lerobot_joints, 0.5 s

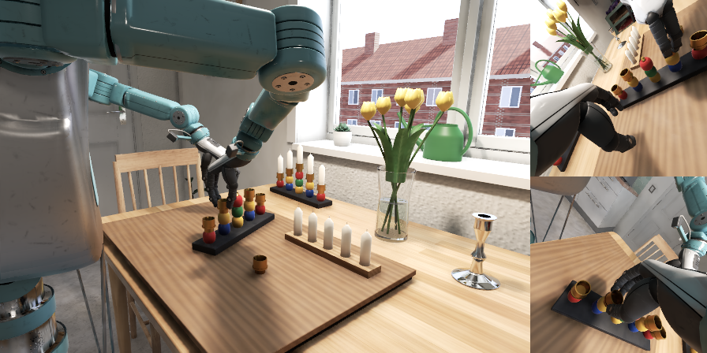R joints 94 24 -112 92 116 -39 -51, 432 -12 125, 0 -1 -100, -20 98 -1, 21, tips 14 29 124, 24 64 125, 6 65 124. L joints 83 48 -98 98 75 -36 5, 519 160 125, 0 0 -100, -64 76 0, 52, tips 15 -13 124, 24 -80 126, 6 -80 125. Torso joints 303. Base. Camera 19 -706 374, 60 77 -23, 79 -62 0
{"right_j1.pos": 93.8, "right_j2.pos": 23.6, "right_j3.pos": -112.2, "right_j4.pos": 91.5, "right_j5.pos": 116.3, "right_j6.pos": -38.7, "right_j7.pos": -51.4, "right_grip.pos": 22, "right_thumb_x.pos": 14.0, "right_thumb_y.pos": 28.7, "right_thumb_z.pos": 123.8, "right_index_x.pos": 24.0, "right_index_y.pos": 64.3, "right_index_z.pos": 124.9, "right_middle_x.pos": 6.3, "right_middle_y.pos": 65.3, "right_middle_z.pos": 124.4, "left_j1.pos": 83.3, "left_j2.pos": 47.9, "left_j3.pos": -97.7, "left_j4.pos": 98.4, "left_j5.pos": 74.6, "left_j6.pos": -36.5, "left_j7.pos": 4.9, "left_grip.pos": 54, "left_thumb_x.pos": 15.1, "left_thumb_y.pos": -13.3, "left_thumb_z.pos": 124.2, "left_index_x.pos": 23.8, "left_index_y.pos": -80.4, "left_index_z.pos": 125.7, "left_middle_x.pos": 6.5, "left_middle_y.pos": -79.9, "left_middle_z.pos": 125.1, "t1.pos": 303.3, "forward.pos": 0.0, "left.pos": 0.0, "turn_left.pos": 0.0}

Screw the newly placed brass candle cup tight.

{"right_j1.pos": 106.8, "right_j2.pos": 20.4, "right_j3.pos": -130.5, "right_j4.pos": 101.9, "right_j5.pos": 100.0, "right_j6.pos": -15.1, "right_j7.pos": -10.2, "right_grip.pos": 7, "right_thumb_x.pos": 16.7, "right_thumb_y.pos": 37.7, "right_thumb_z.pos": 121.8, "right_index_x.pos": 23.1, "right_index_y.pos": 59.2, "right_index_z.pos": 124.1, "right_middle_x.pos": 6.4, "right_middle_y.pos": 61.3, "right_middle_z.pos": 123.7, "left_j1.pos": 83.3, "left_j2.pos": 47.9, "left_j3.pos": -97.8, "left_j4.pos": 98.4, "left_j5.pos": 74.6, "left_j6.pos": -36.5, "left_j7.pos": 4.9, "left_grip.pos": 54, "left_thumb_x.pos": 15.2, "left_thumb_y.pos": -13.2, "left_thumb_z.pos": 124.2, "left_index_x.pos": 23.8, "left_index_y.pos": -81.0, "left_index_z.pos": 125.1, "left_middle_x.pos": 6.5, "left_middle_y.pos": -80.1, "left_middle_z.pos": 125.2, "t1.pos": 303.4, "forward.pos": 0.0, "left.pos": 0.1, "turn_left.pos": 0.0}
